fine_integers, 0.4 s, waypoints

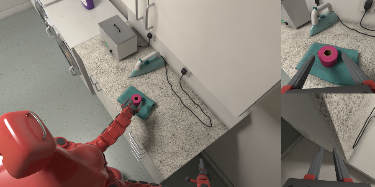R 291 -742 -5, 75 -7 -66, 66 7 74, 27. L 586 -277 91, 82 -12 -56, -14 -99 1, 80. Camera 14 -415 1290, 47 8 -88, 18 -98 0
29128,-74235,-501,16629,17232,6781,2696,58644,-27709,9084,27086,-1825,14370,8000

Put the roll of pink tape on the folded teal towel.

29137,-74235,-506,16631,17232,6777,2696,53398,-28581,15188,27318,-1220,14552,8000
